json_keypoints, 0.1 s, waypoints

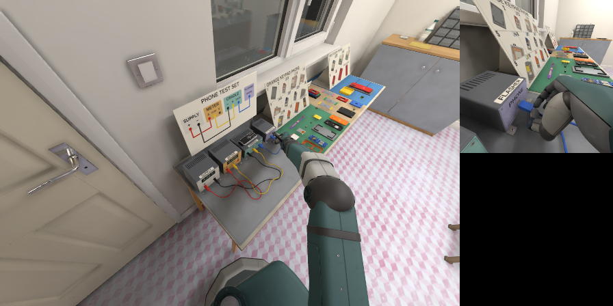R 495 688 19, -15 62 -77, 96 27 4, 1, tips 17 34 106, 18 55 109, 6 44 69. Base. Head 64 52. Camera -27 240 696, 27 55 -79, 90 -44 0
{"arm": {"points": [513.0, 613.4, 110.8, 485.4, 685.5, 18.4, 505.2, 691.2, 19.2], "thumb": [16.7, 33.9, 105.9], "index": [18.3, 55.1, 109.0], "middle": [6.2, 43.8, 69.0]}, "base": [0.0, 0.0, 0.000], "head": [1.115, 0.909]}

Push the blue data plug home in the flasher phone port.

{"arm": {"points": [505.6, 626.0, 111.0, 478.4, 698.1, 18.4, 497.6, 703.6, 19.2], "thumb": [18.7, 40.9, 101.9], "index": [21.4, 43.0, 102.1], "middle": [6.2, 43.8, 66.0]}, "base": [0.0, 0.0, -0.001], "head": [1.125, 0.909]}
